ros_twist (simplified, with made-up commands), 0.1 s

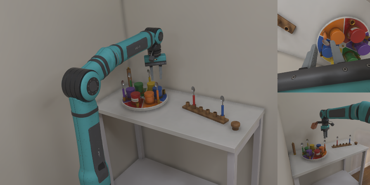R 521 -340 1042, 0 1 -100, 5 100 1, 32. Base. Camera -1040 -204 1690, 91 -2 -42, -7 -99 -11

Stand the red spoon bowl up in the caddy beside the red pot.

twist: {linear: {x: -0.072, y: -0.156, z: -0.004}, angular: {x: -0.01, y: -0.01, z: 0.68}}
gripper: {position: 0.032}
cmd_vel: {linear: {x: 0.000, y: 0.000}, angular: {z: 0.00}}
